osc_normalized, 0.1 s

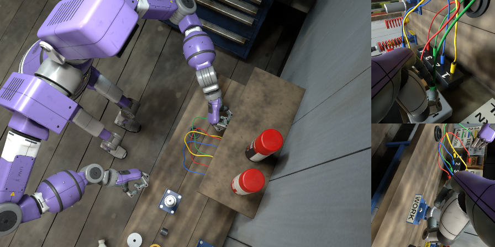R 387 -268 98, 65 -36 -67, 41 91 -8, 13, tips 18 27 107, 17 67 108, 6 44 74, -10 40 66. L 588 115 140, 86 8 -51, 6 97 25, 2, tips 18 -34 107, 19 -56 108, 7 -45 62, -10 -44 56. Base. Camera 538 -286 1320, -9 26 -96, 90 43 3

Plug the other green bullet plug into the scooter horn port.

[0.000, 0.000, 0.000, 0.000, 0.000, 0.000, 0.73, 0.000, 0.000, 0.000, 0.000, 0.000, 0.000, 0.000, 0.000, 0.000, 0.000, 0.000, 0.000, 0.012, -0.001, -0.014, 0.000, 0.000, 0.000, 1.00, 0.000, 0.000, 0.000, 0.000, 0.000, 0.000, 0.000, 0.000, 0.000, 0.000, 0.000, 0.000, 0.000, 0.000, 0.000]
